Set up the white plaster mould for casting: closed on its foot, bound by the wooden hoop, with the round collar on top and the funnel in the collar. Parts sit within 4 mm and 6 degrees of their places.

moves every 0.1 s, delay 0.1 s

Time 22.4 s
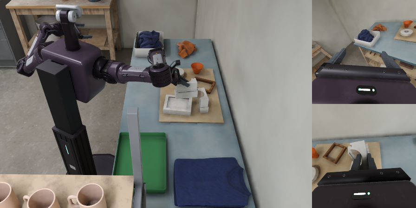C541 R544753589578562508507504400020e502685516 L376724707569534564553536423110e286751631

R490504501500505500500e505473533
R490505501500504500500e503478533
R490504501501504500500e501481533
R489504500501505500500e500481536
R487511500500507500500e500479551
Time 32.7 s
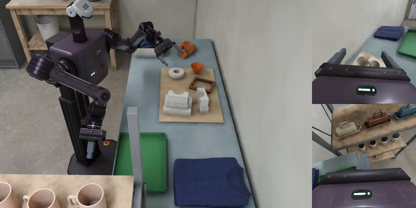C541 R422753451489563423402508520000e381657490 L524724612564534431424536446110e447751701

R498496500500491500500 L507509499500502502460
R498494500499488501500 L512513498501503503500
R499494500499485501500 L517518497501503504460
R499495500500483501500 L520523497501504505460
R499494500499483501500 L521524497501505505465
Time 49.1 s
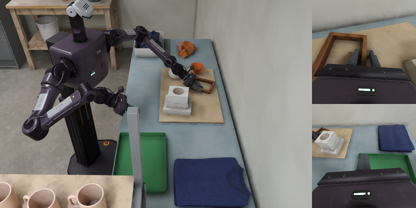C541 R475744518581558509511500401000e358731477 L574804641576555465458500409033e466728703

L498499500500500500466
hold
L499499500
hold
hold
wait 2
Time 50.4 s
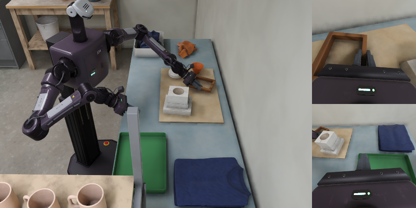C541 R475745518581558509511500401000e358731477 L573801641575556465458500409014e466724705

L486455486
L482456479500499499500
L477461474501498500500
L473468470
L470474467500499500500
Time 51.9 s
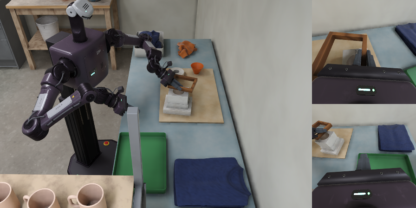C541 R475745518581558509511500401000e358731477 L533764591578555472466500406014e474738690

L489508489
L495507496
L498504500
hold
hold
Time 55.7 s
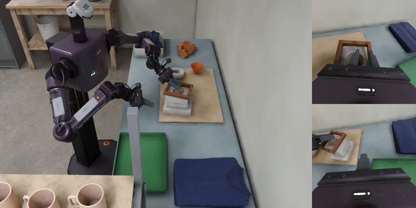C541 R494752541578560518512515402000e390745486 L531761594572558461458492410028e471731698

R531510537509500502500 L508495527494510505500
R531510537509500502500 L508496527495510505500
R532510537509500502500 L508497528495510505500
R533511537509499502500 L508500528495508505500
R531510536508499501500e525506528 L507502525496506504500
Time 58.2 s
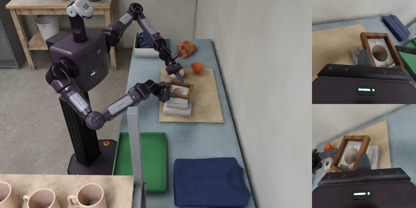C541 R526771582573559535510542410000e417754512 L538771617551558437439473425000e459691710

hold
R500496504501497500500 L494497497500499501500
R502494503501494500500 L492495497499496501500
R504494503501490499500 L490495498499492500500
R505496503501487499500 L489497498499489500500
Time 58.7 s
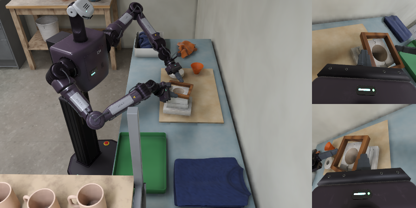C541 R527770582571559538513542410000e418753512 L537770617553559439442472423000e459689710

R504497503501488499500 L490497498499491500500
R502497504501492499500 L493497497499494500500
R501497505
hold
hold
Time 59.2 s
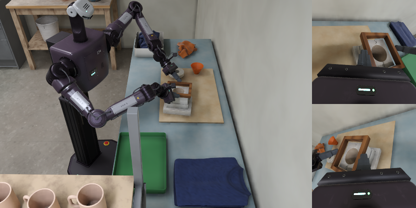C541 R530770581565559548526542413000e421749511 L535770618562559448454473415000e458688710

hold
R497500504 L496499495
R497502504 L496500495500501500500
R497503505 L496502496
R498504505 L496504496
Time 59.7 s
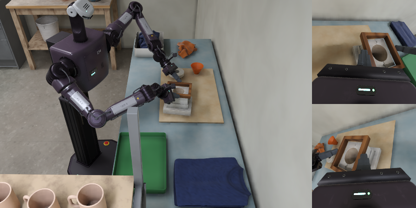C541 R529771581565559548526542413000e421749511 L535771618562559448455473415000e458688710

R498505505 L497506496
R498507505 L497507496
R498512505 L497511496
R499516504e497508507 L497516495
R499518504 L497518495
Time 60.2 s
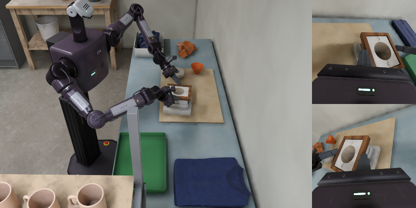C541 R529775581565559548526542413000e419751511 L535775618562559448454474415000e460692710

R498517505 L497517496
R498514506 L496514496
R498511505 L496510496
R498506505 L497506496
R498503505 L497503496
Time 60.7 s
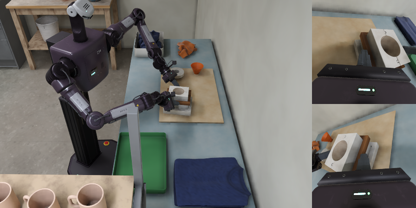C541 R529785581565559548526542413000e417754513 L534785618562559448455473415000e462700710

hold
L497499496
hold
hold
R498498502 L498497502
R497497498 L500495510500500500500
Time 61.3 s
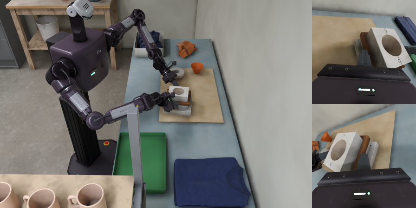C541 R529786581565558548526542413000e417755513 L534786618562559448454473415000e462701710

R495494490500500499500 L502495525501494499500
R493491482499501499500 L501497538503488499500
R488489474497502498500 L500499544504484500500
R485488469495503497500 L499501544504483500500
R482487468493504497500 L499503543505482500500
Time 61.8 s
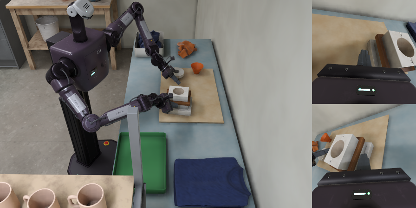C541 R527783574567558546526540412000e413754508 L535785633569561460468476408000e460689709

R481486468493504497540 L498504542505482500540
R481487469493504497540 L498504539505482501540
R481487469492504497540 L498505538504482501540
R480486469492504497540e481496485 L497505537504483501540
R479485470492504497540 L496505537505483501540
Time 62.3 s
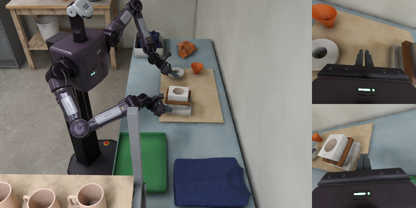C541 R517775555574559531521524405008e402752496 L533788657577564493504485401013e458682708

R479486471492504497540 L496505537504482502538
R479486471492504498540 L496505537504482502500
R479486471493503498540 L496505537504482502500
R480486471493503497540 L495505538504482503500
R482488474494503498538 L495505540504483503500
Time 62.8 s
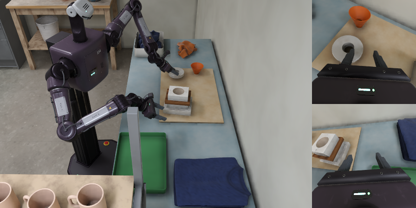C541 R508768540579559519515511402072e390748487 L531791676572566520534492406058e457683709

R483489478495502499500 L494505541503483503500
R486490482496502499500 L494506537503485503500
R489493486497502499500 L495505532502488502500
R493495491498501499500 L496503523501492501500
R495497494 L497501515501495501500
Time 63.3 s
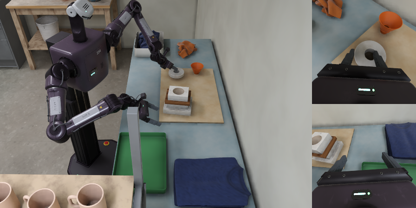C541 R500762528581557510511501401110e381743482 L528794698559568543560499420058e456686710

R497498497 L498500506
hold
L499499500
hold
L499500500
L499503499
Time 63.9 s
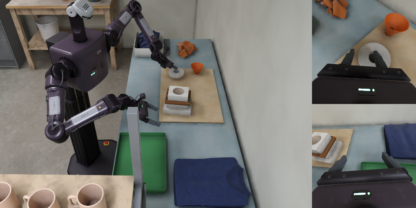C541 R499762527582557509511501401110e380742481 L528794700557568545563500422058e456687710

L500508498501500500500
L500512498
L500514499
L499511500
L498507499
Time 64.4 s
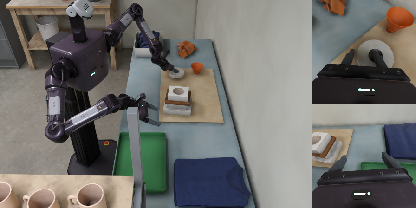C541 R499762527582557509511501401110e380742481 L528801700557568546563501422058e458692710

L498502500
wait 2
L499499500500500500460
L499499500500500500460
L499499499500500499460
hold
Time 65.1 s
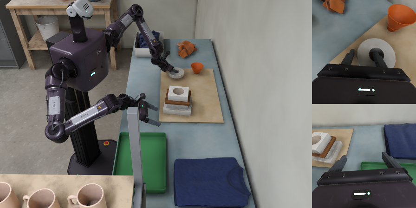C541 R499762527582557509511501401110e380742481 L528802700557568546563500422058e459693710

L498499500500500500500
L498500500500500501460
L498500500500500500490
L499500500500500500490
L499500500500500500490
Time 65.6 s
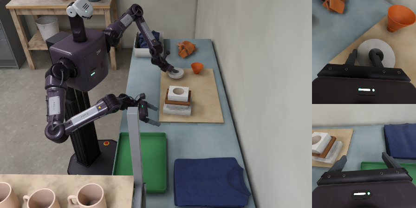C541 R499762527582557509511501401110e380742481 L528802700557568546563500422044e459693710

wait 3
L499500500500500500500
hold
hold
L499495500
L499489497500501500500
L500479488500504500500
L500473477500508499500
L501470466500511499500
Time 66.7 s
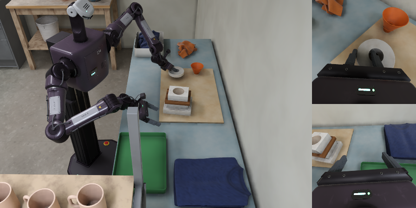C541 R500762527582557509511501401110e380742481 L529796696559568543559500419044e458690710

L501470458500513499500
L502472455500515499500
L502474453500516500500
L501475453500516500500
L501475453499517499500
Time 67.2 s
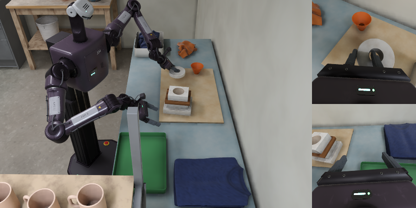C541 R499762527582557509511501401110e380742481 L531782673568568526535501406043e456685710

L501476452499517499500
L501476452500517499500
L500478452500517500500
L500477453499517500500
L499477452499517500500
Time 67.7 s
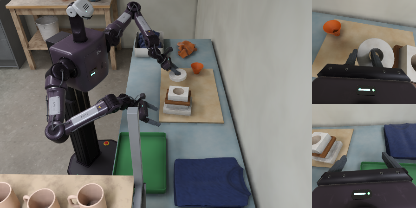C541 R499762527582557509511501401110e380742481 L533770647573568503503501400042e457689711

L499477451499516499500
L500479450499515499500
L500483451500515500500
L500489453500513500500e526556476
L499495456499511499500e522544473
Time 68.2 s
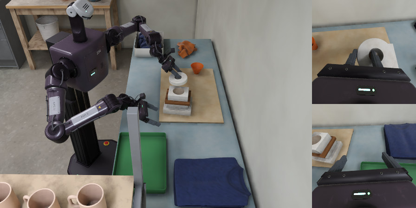C541 R499762527582557509511501401110e380742481 L535760620570569481474500404042e466711707

L498504466499508499500
L497512479499505500500
L498511490
L498508497
hold
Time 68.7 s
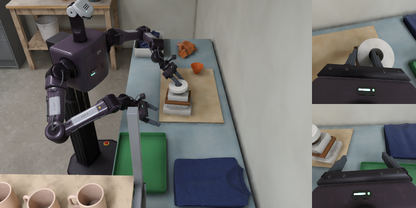C541 R499762527582557509511501401110e380742481 L535764607568568473464500407042e472726699

hold
hold
L498499500
hold
L499500501
L499501501499500502500
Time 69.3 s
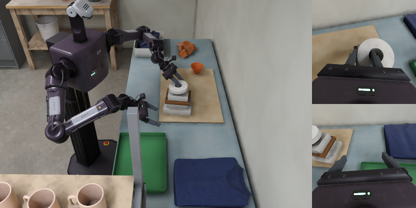C541 R499762527582557509511501401110e380742481 L535765607568568473464500407042e472726699

L499503500499500503500
L499503500499500504500
L499504500500500504500
L499504500500500503500
L499504500499500502500
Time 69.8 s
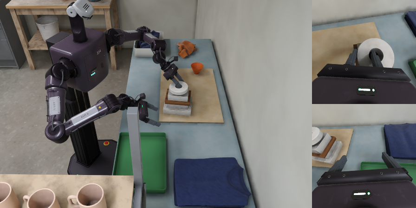C541 R499762527582557509511501401110e380742481 L536768607564572473464497407042e472727699

L499504500499500501500
L498504501
L498504500
L499502500
L499501500
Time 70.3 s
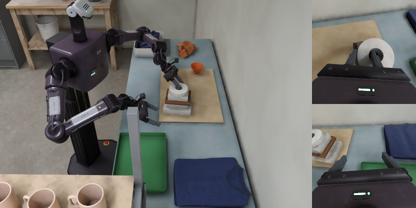C541 R499762527582557509511501401110e380742481 L536771607563573473464496407042e472727699

hold
hold
L499499500
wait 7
L499499500500500500510
hold
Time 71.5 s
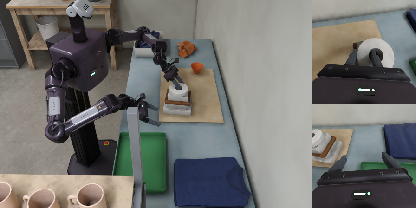C541 R499762527582557510511501401110e380742481 L536771607562573473464496407042e472727699

hold
hold
hold
hold
hold
L498495500
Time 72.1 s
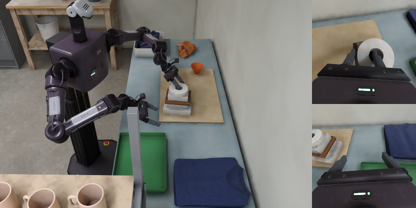C541 R499762527582557509511501401110e380742481 L536771607562573473464496407052e472727699

L498490501
L503484510500498499500
L509482523500495498500
L513488537499493497500
L516498546499491497500
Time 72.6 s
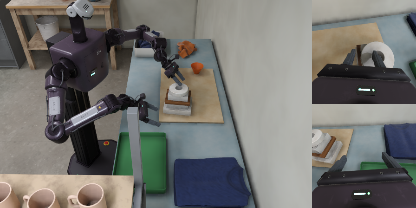C541 R499762527582557510511501401110e380742481 L538765612564572475467496406052e471723701

L518503549499490496500
L519506549500489495540
L520508548500488495540
L519509548500488495540
L519509549500488495540
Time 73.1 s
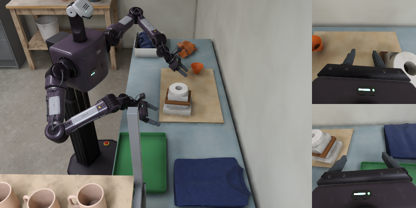C541 R499762527582557509511501401110e380742481 L547767639573567488486497401052e460696710

L518509549500488495540
L518510549501487495540
L518510549501487495529
L518511548501488496500
L518511548501489496500
